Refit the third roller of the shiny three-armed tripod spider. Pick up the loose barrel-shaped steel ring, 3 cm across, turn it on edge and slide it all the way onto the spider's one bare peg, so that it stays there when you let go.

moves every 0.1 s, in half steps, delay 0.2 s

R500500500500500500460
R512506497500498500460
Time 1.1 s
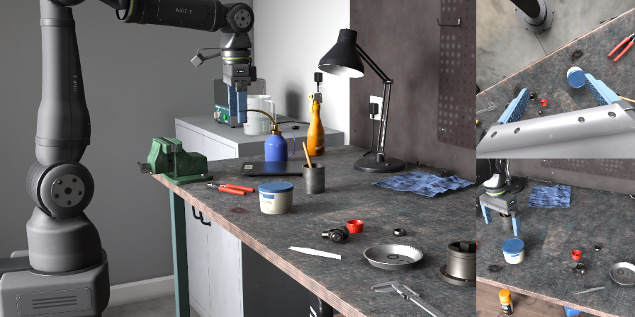C512 R499564653500600500482500598110

R529514490499492498460
R555524481501484496460
R575532472502478493474
R589540470504470491500
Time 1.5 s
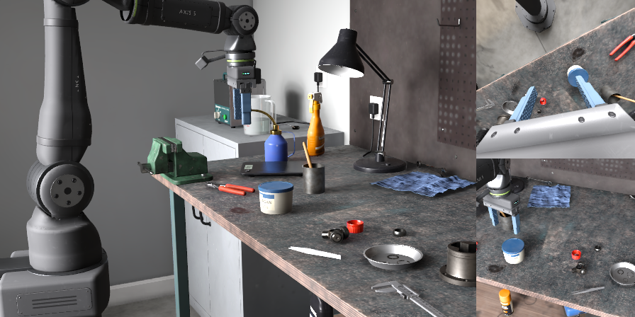C512 R503565652501600500478500598067

R588542471503466489500
R588542471505464488500
R580538473505464488500
R578538473505462488500
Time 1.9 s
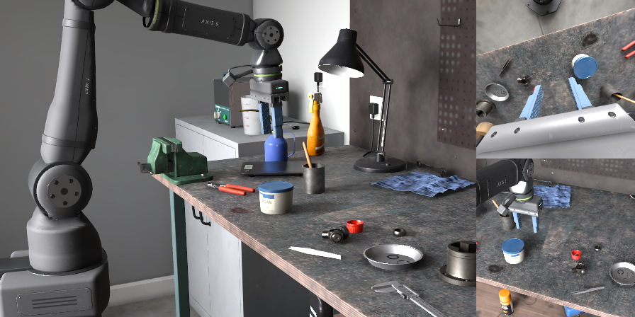C512 R521574646507600503457500590052

R574536474505462488500
R572536475508462490500
R565534479508464492500
R564536477508464492500
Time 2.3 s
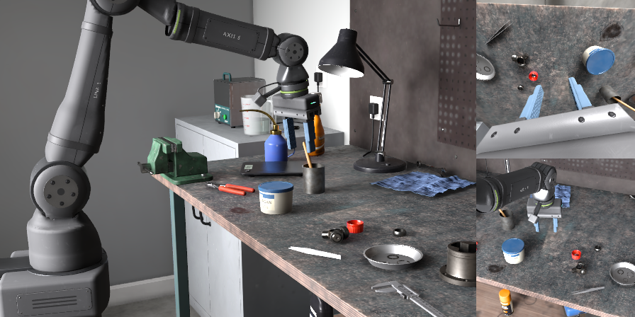C512 R537582640512599511434500575052

R566536477508464492500
R566538477511464493500
R566540477511462493500
R564540477511462493500
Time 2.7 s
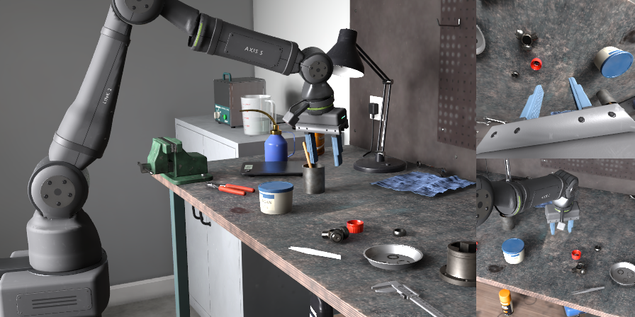C512 R551589636513597520417500555052

R567542478511464495500
R570546476511464495500
R570548474511464495500
R573556473512462497500
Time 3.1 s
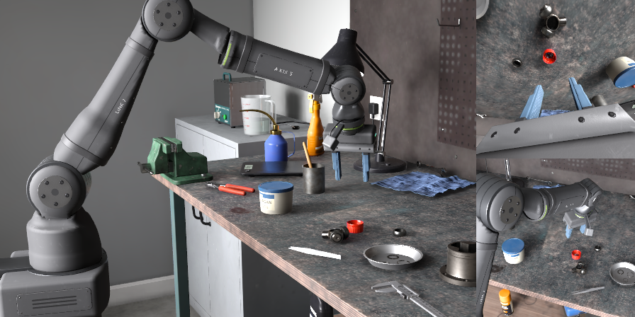C512 R565598631509594531405499531052

R576562474510464497500
R570564476510470497500
R558560479508476498500
R543550483506482500500
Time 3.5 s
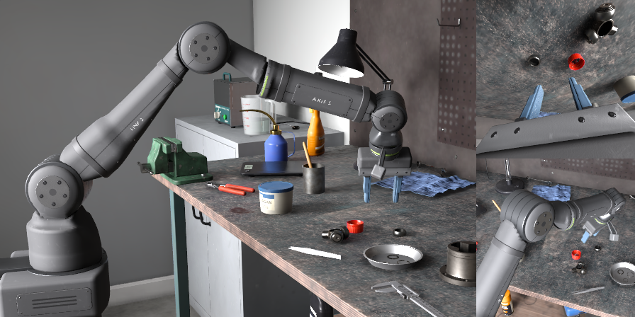C512 R581610625502592540400500505052

R529536490504488499500
R517522494
R506508498
hold
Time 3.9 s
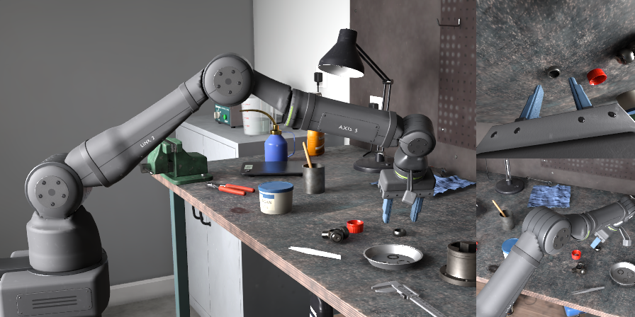C512 R589619622497590544400500492052

hold
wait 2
R498504501
R498510499
R498512499
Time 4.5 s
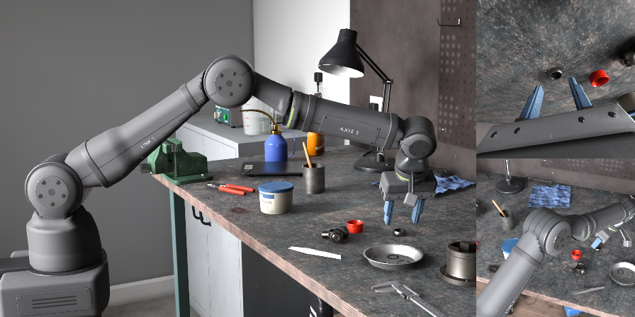C512 R589620622497590544400500493052

R497510497
R498510499
R498510499
R499512498
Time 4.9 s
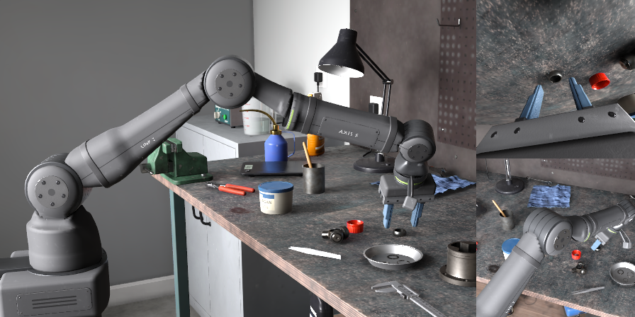C512 R589622622497590544400500493052

R499510498
R500512500
R500510500
R500512500
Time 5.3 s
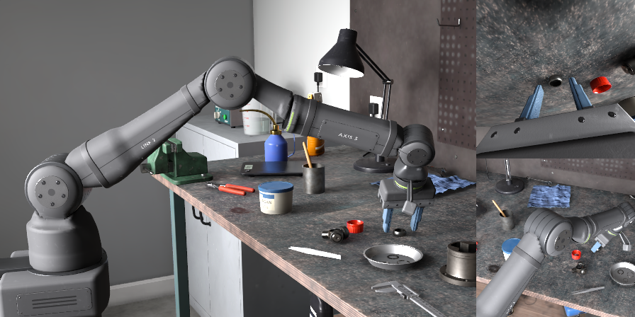C512 R588624622497590544400500493052

R500510500
R500512500
R500500500
hold
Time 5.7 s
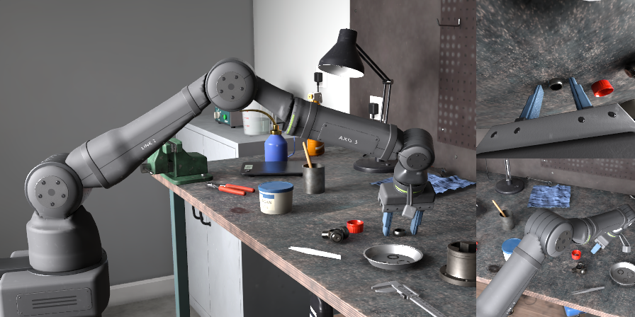C512 R588626622497590544400501493052

hold
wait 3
R500500500500500500460
R500500500500500500460
R500498500500500500460
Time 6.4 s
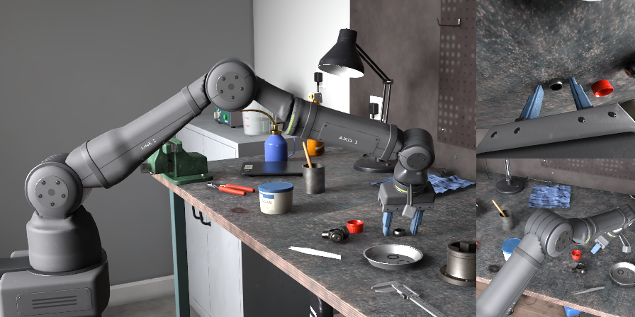C512 R588626622497590544400500493052

R500498500500500500460
R500500500500500500470
hold
hold
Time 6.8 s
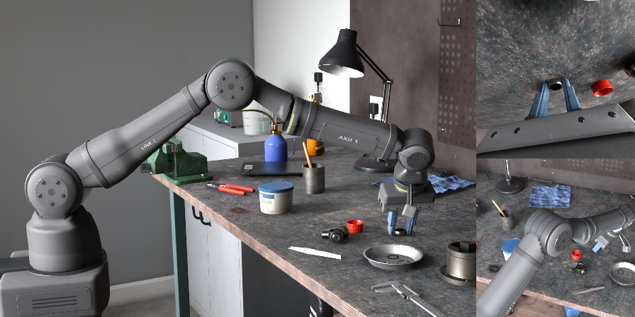C512 R588626622497590544400500493029

hold
R498484501498498501500
R496468501496494501500
R490452501489488499500
R482446501482482496500
R471446501476476496500
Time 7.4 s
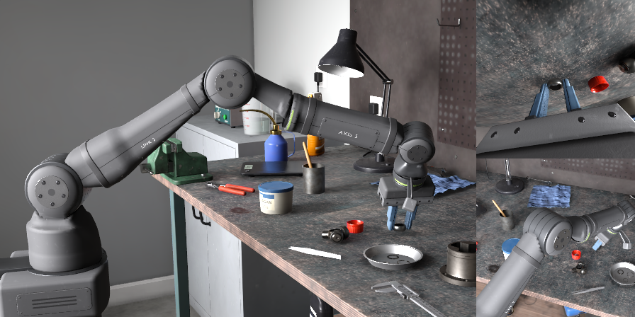C512 R588622621496591542401500490029

R465454501474474496500
R461462500476472494500
R456470499475472492500
R454478499475474492500
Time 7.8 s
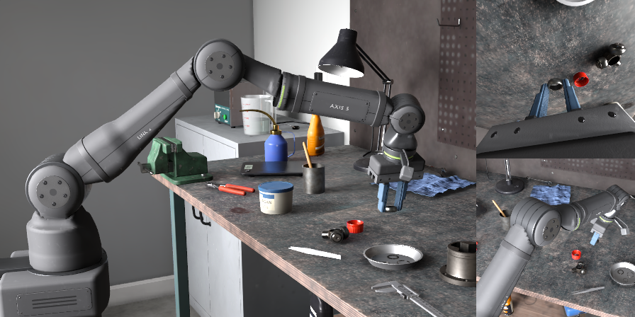C512 R581611622493597525404500473029

R455484501477474492500
R454488499477472490500
R454492499476472488500
R452496500478474487500
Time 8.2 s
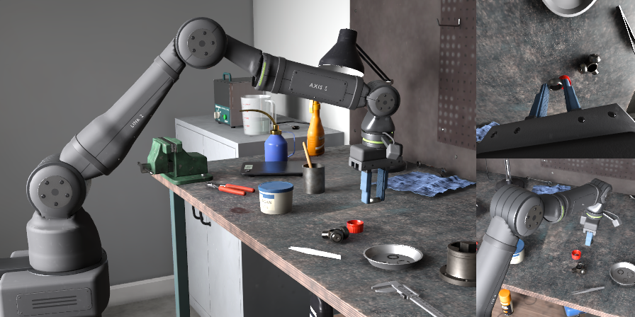C512 R572607622497600507411500454029

R451500501479474485500
R451504501479474485500
R451506501479474485500
R446510500481472484500
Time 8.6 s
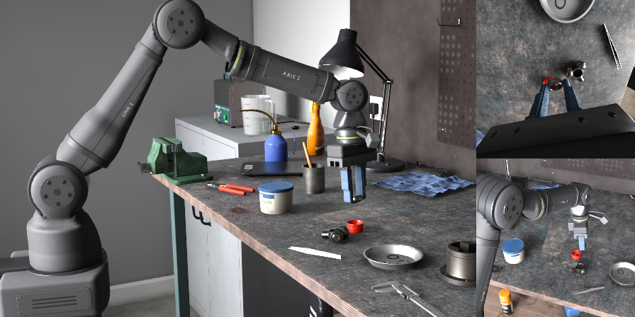C512 R562607622508599492422501437029

R446512500483474482500
R444518500485476483500
R446522500488478485500
R457520501491484488500
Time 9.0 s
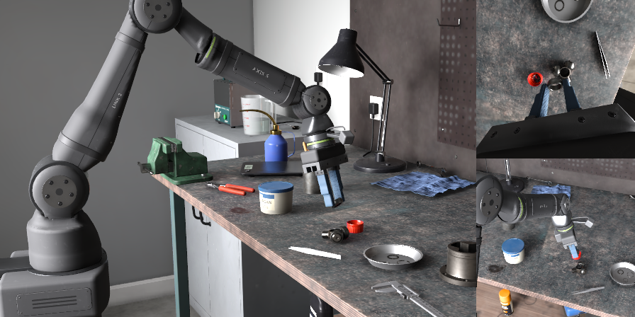C512 R551609621523596481436500423029

R469516500494490491500
R485510500497494497500
hold
hold
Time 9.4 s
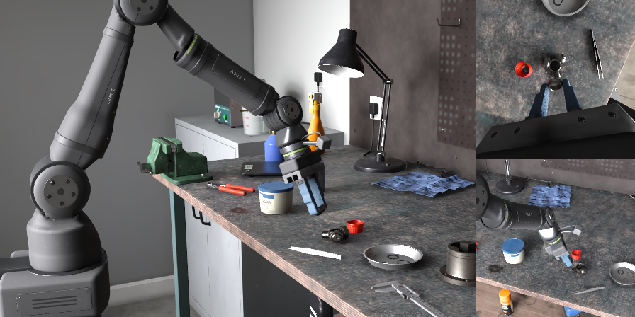C512 R542613621532592478444500417029

hold
R500500500
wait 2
R501514498497500497500
R503528495496500493500
R503536495494500491500
R503536495493500489500
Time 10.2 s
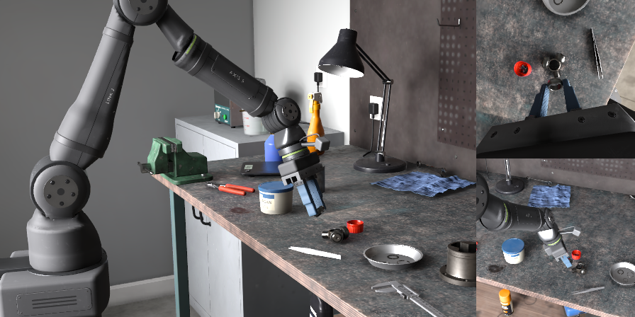C512 R542614621533592478445500417029

R503534495
R503528495
R507518496499500498500
R509512496
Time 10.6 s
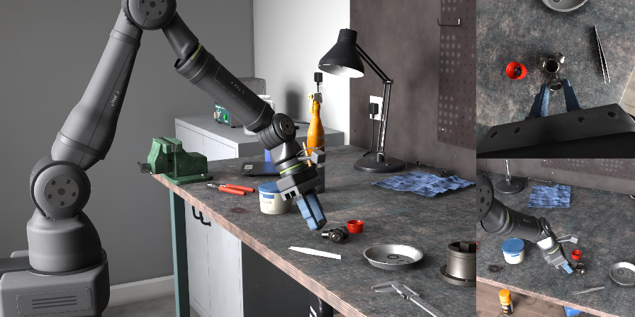C512 R543622620539589474445500417029

R509506494
R509502494500500500540
R505500497500500500540
R502500499500500500540
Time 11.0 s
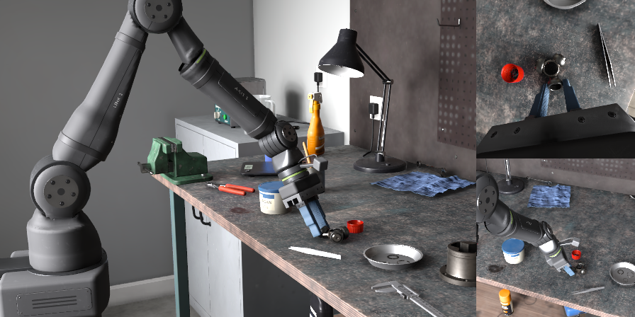C512 R545625619539588474445500417029

R500500500500500500540
R500500500500500500528
hold
hold
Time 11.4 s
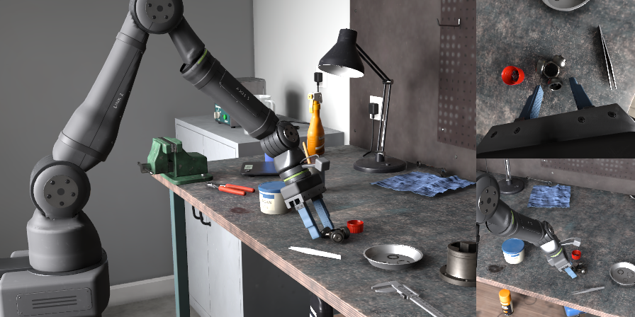C512 R545625619539588474445500417065

hold
hold
hold
hold
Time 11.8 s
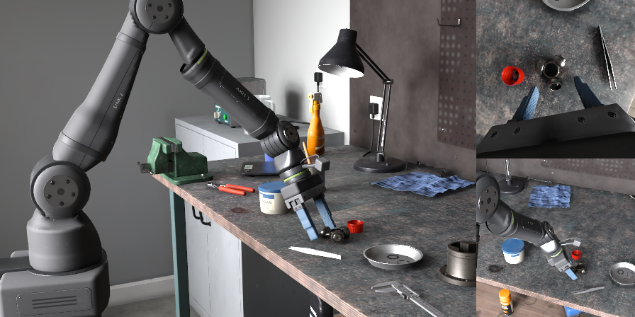C512 R545625619539588474445500417071

R511500493503500505500
R523502484506500509500
R531504477508500514500
R532504479510500516500
R528502482509500512500
R521502486506498509500
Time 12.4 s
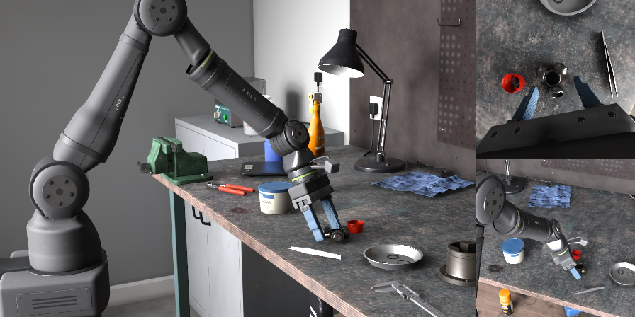C512 R549625616534591477445500417071

R513502493
hold
hold
R500500500500500500460
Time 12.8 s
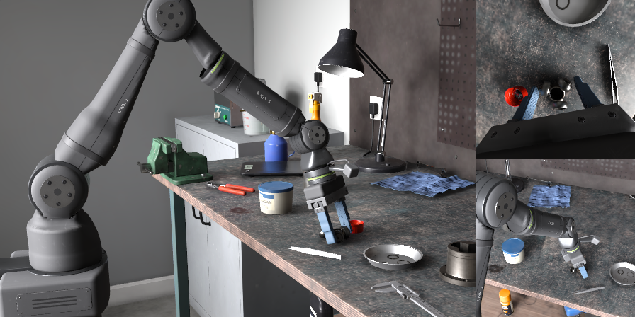C512 R554626613527595482445500416071

R500500500500500500460
R500500500500500500460
hold
R500500500500500500460
R500500500500500500490
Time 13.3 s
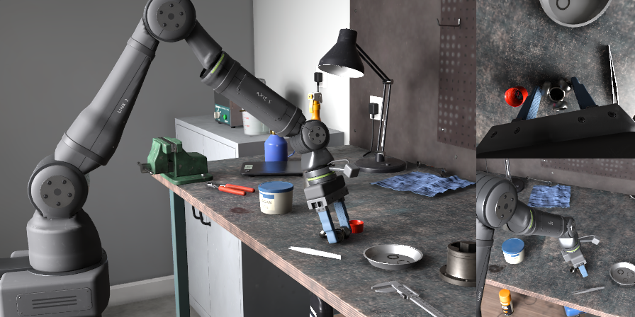C512 R554626613527595482445500416060

R500500500500500500490
R500500500500500500490
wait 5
R498500501503502505500
R498500501507502511500
R496500501507500513500
R495500503507500513500
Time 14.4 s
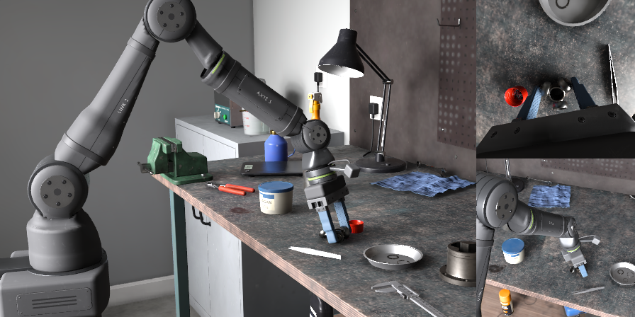C512 R554626613525595484445500417060

R493500504506500509500
R493500506503500505500
R491500506
R491500506
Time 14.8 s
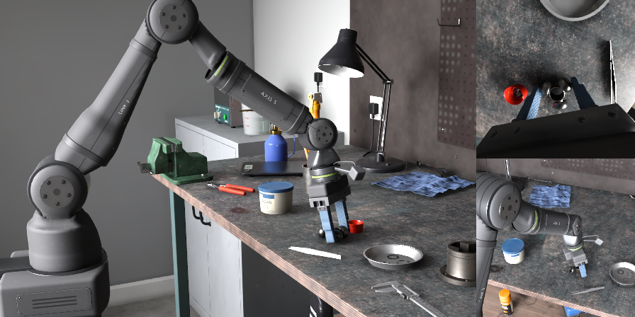C512 R553626614518598488445500417060

R493500504499500498500
R497500503497500497510
R498500501497500497508
hold
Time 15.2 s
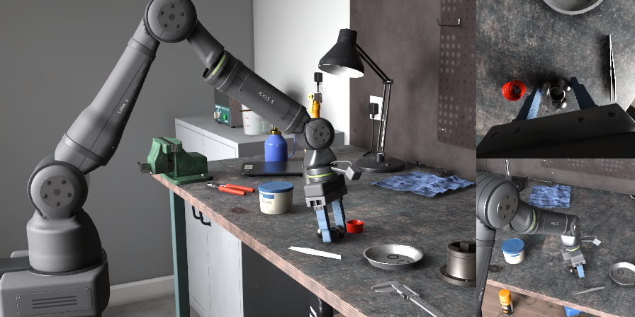C512 R551626615518598488445500417060

hold
hold
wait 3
R491500506502500501500
R481500513503500505500
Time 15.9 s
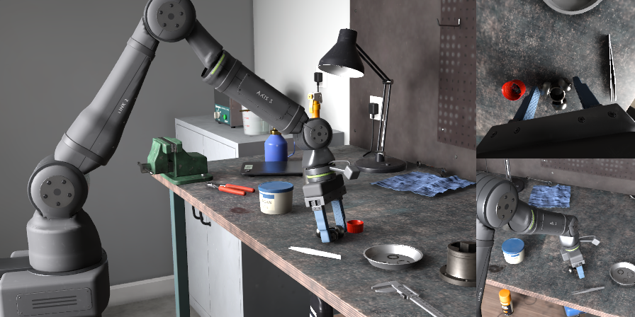C512 R551626615519597487445500417068

R472500518504500509500
R470500520507500511500
R474500519506500509500
R481500513503500505500
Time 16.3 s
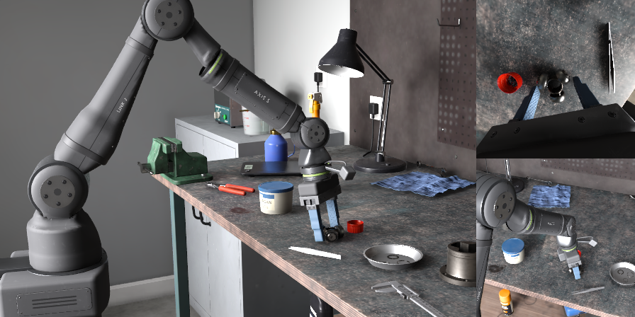C512 R547626618515598490445500417068

hold
R496500501
R500500500500500500460
R500500500500500500460
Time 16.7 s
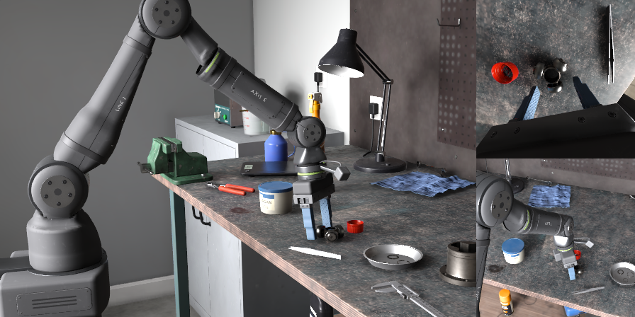C512 R543626620512599492445500417068

R500500500500500500460
hold
R500500500500500500460
R500500500500500500460
R500500500500500500490
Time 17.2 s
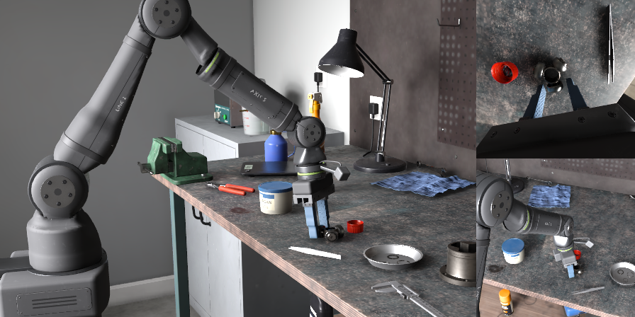C512 R543626620512599492445500417032

R500500500500500500490
R500500500500500500490
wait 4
R503500497
R507500496
R509500496
R507500496
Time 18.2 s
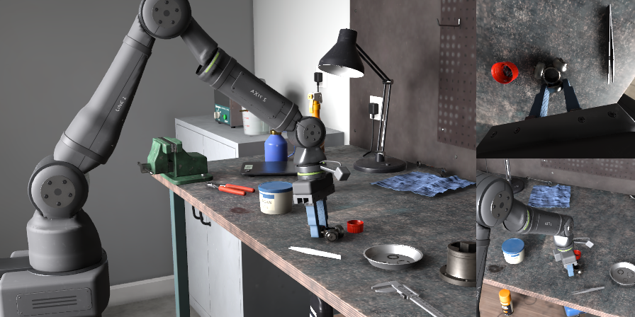C512 R544626620512599492445500417029

R507500494
R505500497500500500515
hold
hold
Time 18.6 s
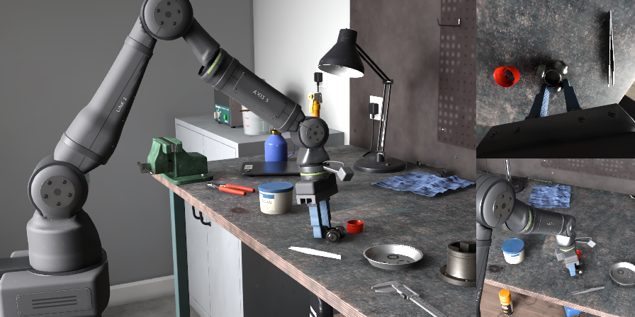C512 R545626619512599492445500417029

hold
hold
hold
hold
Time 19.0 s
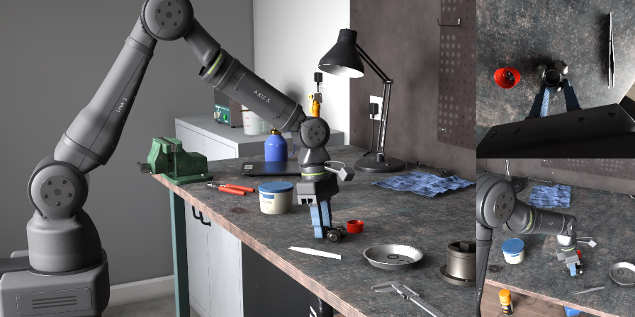C512 R545626619512599492445500417035

hold
R500484500
R500464500
R500440500
R500428500
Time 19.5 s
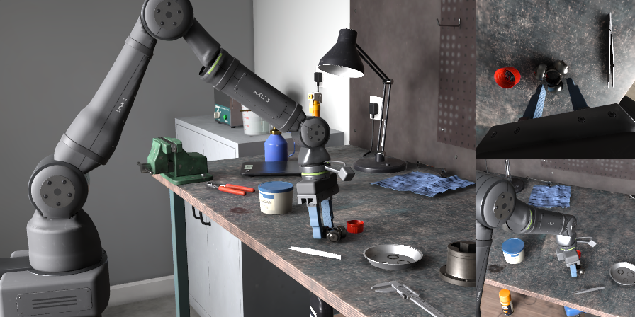C512 R545625619512599492445500417044

R500426500
R500434500
R500452500
R500468500
